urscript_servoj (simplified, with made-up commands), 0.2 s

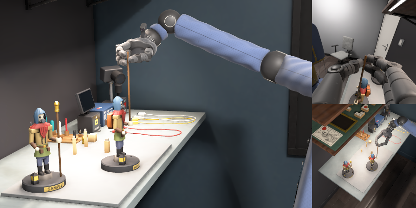R joints 91 48 -66 80 -66 70 133, 810 -178 364, -29 94 -16, 95 31 10, 2, tips 0 -12 177, 15 14 178, -15 11 177. Torso joints 499. Base. Camera -166 1153 548, 54 -82 -20, -84 -55 -2
servoj([1.5878, 0.8388, -1.1594, 1.3888, -1.1439, 1.2176, 2.3244])
rq_move(252)
set_thumb([0.000, -0.012, 0.177])
set_index([0.015, 0.014, 0.178])
set_middle([-0.015, 0.011, 0.177])
set_torso([0.499])
set_base([0.000, 0.000, 0.0000])

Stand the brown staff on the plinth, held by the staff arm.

servoj([1.5834, 0.8403, -1.1593, 1.3914, -1.1429, 1.2161, 2.3220])
rq_move(255)
set_thumb([0.000, -0.009, 0.176])
set_index([0.015, 0.012, 0.177])
set_middle([-0.015, 0.007, 0.175])
set_base([0.000, 0.000, 0.0002])
